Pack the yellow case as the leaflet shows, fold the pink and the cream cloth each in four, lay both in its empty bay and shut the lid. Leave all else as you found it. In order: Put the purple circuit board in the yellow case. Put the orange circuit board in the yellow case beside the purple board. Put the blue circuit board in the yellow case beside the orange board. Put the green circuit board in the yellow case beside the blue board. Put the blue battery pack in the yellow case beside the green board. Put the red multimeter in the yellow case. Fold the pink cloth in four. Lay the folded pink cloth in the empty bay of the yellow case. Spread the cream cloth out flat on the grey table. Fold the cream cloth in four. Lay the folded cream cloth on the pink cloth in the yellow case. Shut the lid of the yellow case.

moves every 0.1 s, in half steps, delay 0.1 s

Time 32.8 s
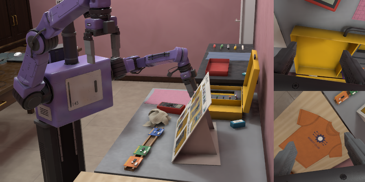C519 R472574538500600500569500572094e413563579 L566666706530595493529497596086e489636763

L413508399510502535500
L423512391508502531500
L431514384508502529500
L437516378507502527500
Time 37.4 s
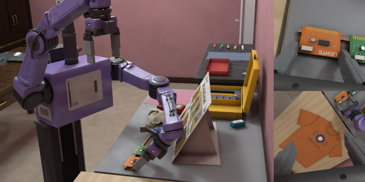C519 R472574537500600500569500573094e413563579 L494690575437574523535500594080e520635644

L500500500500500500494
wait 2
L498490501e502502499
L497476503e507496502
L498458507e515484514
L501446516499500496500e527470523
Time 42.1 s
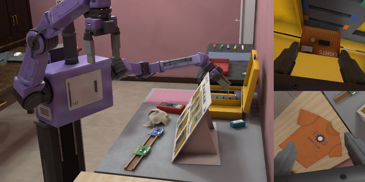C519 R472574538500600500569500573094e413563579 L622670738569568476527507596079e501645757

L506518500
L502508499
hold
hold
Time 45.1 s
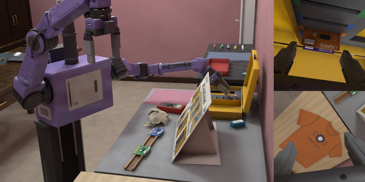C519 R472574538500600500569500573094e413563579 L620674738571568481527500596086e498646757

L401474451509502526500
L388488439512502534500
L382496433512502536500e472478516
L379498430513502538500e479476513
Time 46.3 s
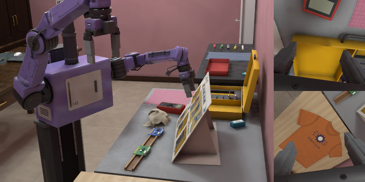C519 R472574537500600500569500573094e413563579 L562667707523597496531497595086e489631764

L396506417511504538500
L406510412511502538500
L420516403510502537500
L431522392510502537500
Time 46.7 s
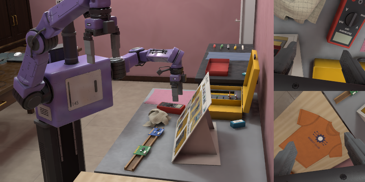C519 R472574538500600500569500573094e413563579 L544667694501600502533498594086e497624761

L442528385510502537500
L450532380510502535500
L456534378510502535500
L460534376509502533500
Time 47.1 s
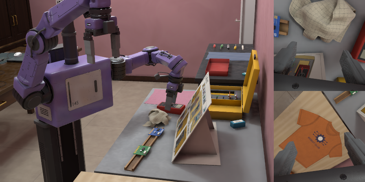C519 R472574537500600500569500573094e413563579 L533671675480598509535498594086e517623749

L460532376509502533500
L460532378508502531500
L465528391507502527500e555526384
L471522417505500521500
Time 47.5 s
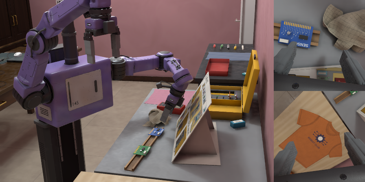C519 R472574537500600500569500573094e413563579 L526677654462591516536499593086e533626728

L481514445503500514500
hold
hold
hold
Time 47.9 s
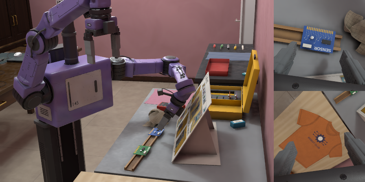C519 R472574537500600500569500573094e413563579 L523680642453586519537500593086e538629715

hold
hold
L500506500
L498514501
L496528501
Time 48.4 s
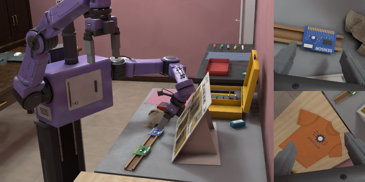C519 R472574537500600500569500573094e413563579 L522680642453586518537500593086e538629715

L494540500
L494544500501500502500
L494542500
L496532499
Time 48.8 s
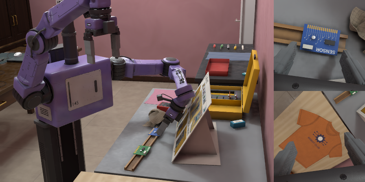C519 R472574537500600500569500573094e413563579 L522687642453586519537500593086e538631715

L496520499
L498510501
hold
hold
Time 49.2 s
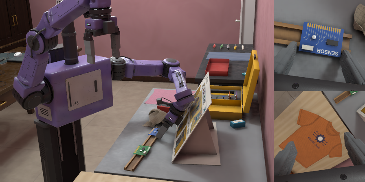C519 R472574537500600500569500573094e413563579 L521691642452586519537500593086e538632714

L500500500500500500494
hold
L500500500502500499494
hold
L500500500499500498494
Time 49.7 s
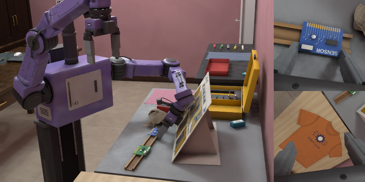C519 R472574537500600500569500573094e413563579 L521691642452586519537500593080e538632714

hold
L500500500500500500500
hold
hold
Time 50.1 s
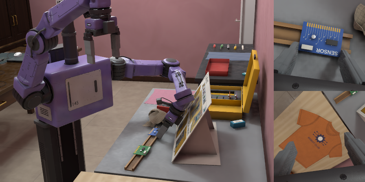C519 R472574537500600500569500573094e413563579 L521691642453586519537500593079e538632715

hold
L500490500
L499478503
L498458507499500498500e498490511
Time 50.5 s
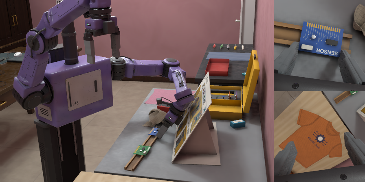C519 R472574537500600500569500573094e413563579 L521690642453586519537500593079e538632714

L501444515498500494500e495484523
L513442538495498487500e485478548
L528450564492498477500
L544460591490498470500
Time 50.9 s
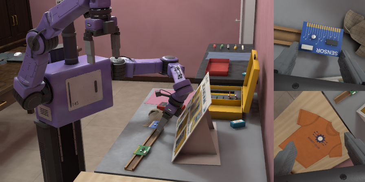C519 R472574537500600500569500572094e413563579 L522681646457589517536500593079e537629718

L554468608488496464500
L559472617486496460500
L562472620486496458500
L564470620485496456500
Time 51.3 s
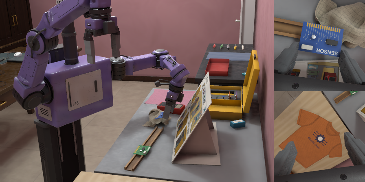C519 R472574538500600500569500573094e413563579 L532675664477597508534500594079e527624739

L564472620486496458500e371488604
L569474616486496458500
L577476613486496458500
L587478606486496458500
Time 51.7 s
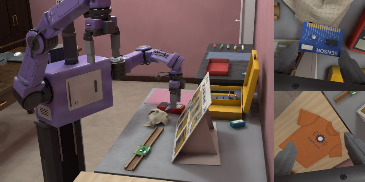C519 R472574538500600500569500573094e413563579 L543670684502600498532501595079e505622757

L594484601486496458500
L602488594486496458500
L607490590486496458500
L613492588486496458500
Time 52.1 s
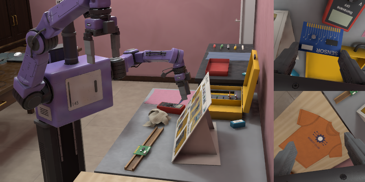C519 R472574538500600500569500573094e413563579 L560667702526596489530503595079e488628765

L615492588486494458500
L616492587486494458500e479558494
L616492587486494458500e490560491
L616490585486496458500
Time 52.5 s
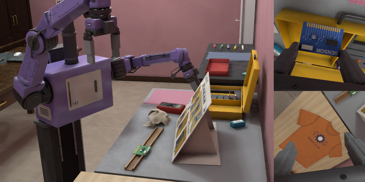C519 R472574537500600500569500573094e413563579 L580666717548586482528504596079e481636765

L613490584485496456500
L610492581485496456500
L606496576485494456500e518550479
L597502566486494458500e522548478
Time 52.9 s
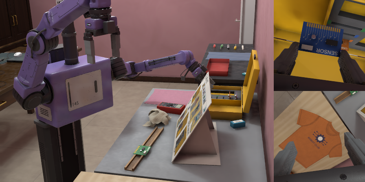C519 R472574538500600500569500573094e413563579 L599665731568569476528506596079e482645763

L584510554488494464500e524544477
L561526536491496474500
L542536517495498485500
L523536505
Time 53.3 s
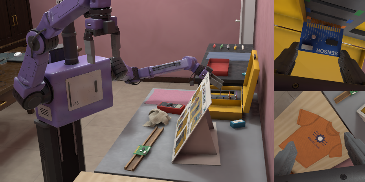C519 R472574538500600500569500572094e413563579 L613668740581553473527508596079e486653759

L513528500
L506516498499500498500
hold
L502502499
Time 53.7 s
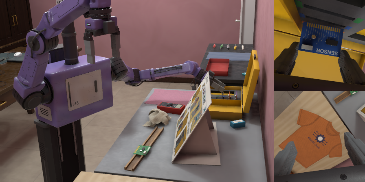C519 R472574538500600500569500572094e413563579 L615672740582551473527508596079e487655758

hold
L500500500
hold
L497502499
L497504499
L499508498
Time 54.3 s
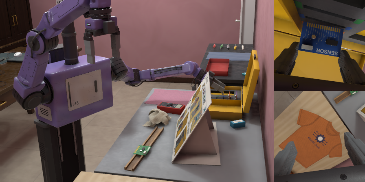C519 R472574538500600500569500573094e413563579 L615673740582551473527508596079e487655758

L500510500
L501510504
L500508506502500499500
L501508502508500497500
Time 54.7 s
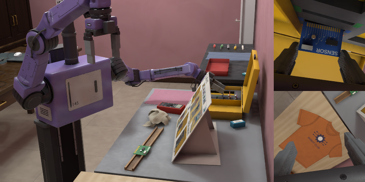C519 R472574538500600500569500573094e413563579 L615674740582551473527508596079e487655758

L499510496512500498500
L498514494512500498500
L498516494
L499514496
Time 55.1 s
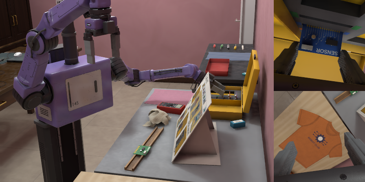C519 R472574537500600500569500572094e413563579 L615676740583551476527502596079e486655758

L499512498e498510494
hold
hold
hold
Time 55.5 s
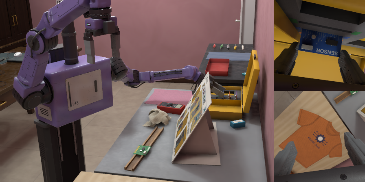C519 R472574537500600500569500573094e413563579 L615678740583551476527501596079e486656757

hold
L498500501500500500510
L498500501500500500507
L498496501
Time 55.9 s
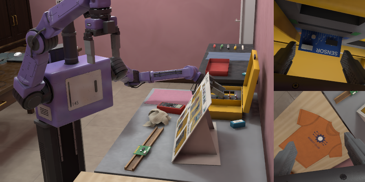C519 R472574537500600500569500573094e413563579 L615678740583551476527501596089e486656757

L494486500
L485472501
L470452500501500504500
L456438494503500508500
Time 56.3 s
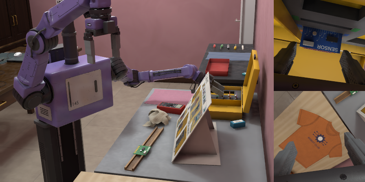C519 R472574538500600500569500572094e413563579 L613676740583551476527501596086e485656758

L436446473506500517500e469474519
L419466449510502528500e471466520
L406484431513502538500e477458520
L401494422515502544500e488446521
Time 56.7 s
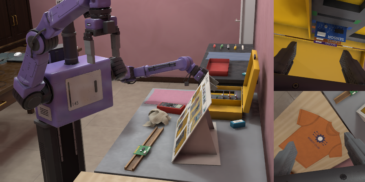C519 R472574538500600500569500572094e413563579 L602667735576561478527500596086e480652761

L397496417514502546500e500442519
L396498417514502546500e510438516
L395498415514502546500e521438512
L395498415514502548500e532438508
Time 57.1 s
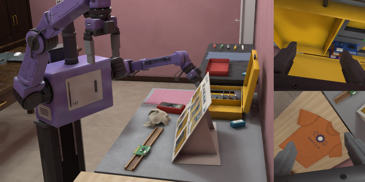C519 R472574538500600500569500573094e413563579 L584666721558580484528499596086e478642764

L396498413514502548500
L398498412514504546500
L403502408513504544500
L407504403512502540500
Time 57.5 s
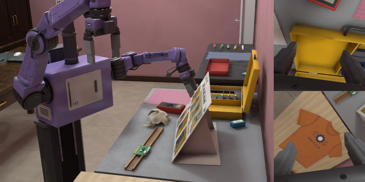C519 R472574537500600500569500572094e413563579 L567666706534594491529499596086e484632765

L416508396513502538500
L422512389512502534500
L428516383509502533500
L431518380508502531500
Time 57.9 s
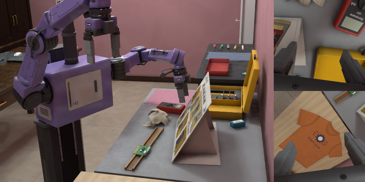C519 R472574538500600500569500573094e413563579 L552667688513599498530498595086e498624761

L435518378508502531500
L435518378508502529500
L437518378508502529500
L437518378507500527500
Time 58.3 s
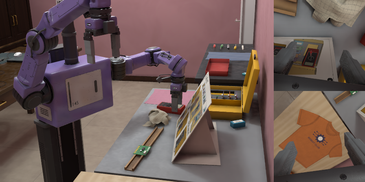C519 R472574538500600500569500573094e413563579 L541671667495600503531498595086e518622748

L437518378507500527500
L437518378507500527500
L437516378507502527500
L438516380507502527500e548518369
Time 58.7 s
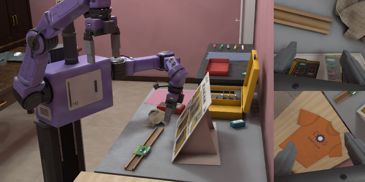C519 R472574538500600500569500573094e413563579 L530674646479597509532498595086e533625728

L440516379507502527500e537520367
L439516377507500527500e524522367
L439514377507500527500e513520365
L437514378507500527500e501520368
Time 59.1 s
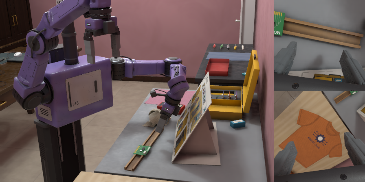C519 R472574537500600500569500572094e413563579 L519676625463592515533498594086e541628704

L440516379505500528500e491522368
L443514384505500526500e480522374
L454512404505500521500e477516396
L466508431503500516500e479514425
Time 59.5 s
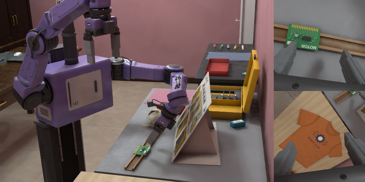C519 R472574537500600500569500572094e413563579 L508679605449584520534499594086e540631680

L483506462
L494502483
hold
hold
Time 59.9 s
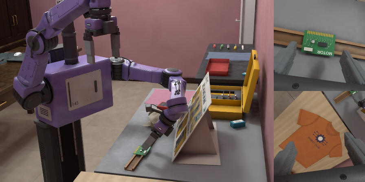C519 R472574537500600500569500573094e413563579 L505680598445581521534499594086e537633670

hold
L500506500
L498514501
L499528503
L497540503
